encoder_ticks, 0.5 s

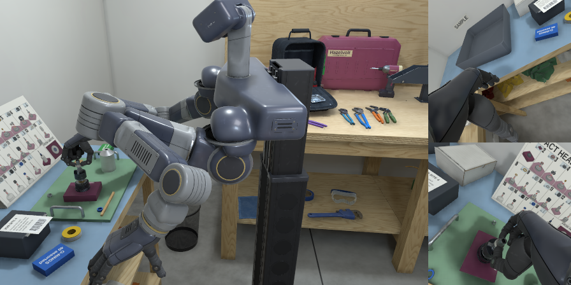R joints 43 65 -68 101 45 -85 52, 547 -151 124, -1 18 -98, 100 -8 -2, 6, tips 18 31 107, 18 61 108, 6 44 67, -10 41 60, -21 40 55. L joints -1 110 84 125 -79 -104 -122, 296 407 183, 0 0 -100, -100 0 0, 96, tips 15 12 123, 21 -106 124, 4 -106 125, -13 -107 122, -28 -104 102. Torso joints 560. Base. Camera 180 924 699, -8 -90 -42, -100 9 1
2533,2787,1279,3194,2558,1083,2641,6,18,31,107,18,61,108,6,44,67,-10,41,60,-21,40,55,2039,3300,3001,3471,1149,862,658,96,15,12,123,21,-106,124,4,-106,125,-13,-107,122,-28,-104,102,560,0,0,2048

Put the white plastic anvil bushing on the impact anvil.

2533,2787,1279,3194,2557,1083,2641,16,17,26,106,17,69,108,6,44,70,-10,41,63,-21,40,56,2040,3300,3002,3471,1149,862,658,96,15,12,123,21,-106,124,4,-106,125,-13,-107,122,-28,-104,102,560,0,0,2048
